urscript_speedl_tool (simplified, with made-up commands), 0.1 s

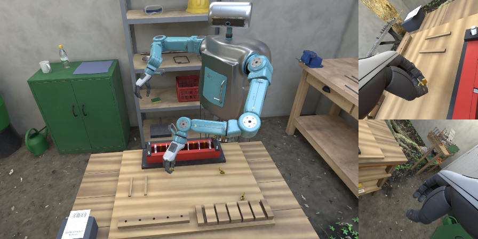R -236 659 1250, 0 100 0, -86 0 -52, 30, tips 15 24 124, 21 69 125, 4 70 125. L -63 795 772, -1 100 0, 55 1 84, 10, tips 15 -34 124, 21 -58 125, 4 -60 125. Base. Camera 1716, -2 56 83, 100 3 0

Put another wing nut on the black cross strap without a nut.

right: speedl(in_tool([0.000, 0.000, 0.000, 0.00, 0.00, 0.00]), a=5)
right: rq_move(175)
right: set_thumb([0.000, 0.000, 0.000])
right: set_index([0.000, 0.000, 0.000])
right: set_middle([0.000, 0.000, 0.000])
left: speedl(in_tool([0.194, 0.003, -0.103, 0.01, 0.08, 0.29]), a=5)
left: rq_move(255)
left: set_thumb([0.000, 0.000, 0.000])
left: set_index([0.000, 0.000, 0.000])
left: set_middle([0.000, 0.000, 0.000])
set_base([0.000, 0.000, 0.00])
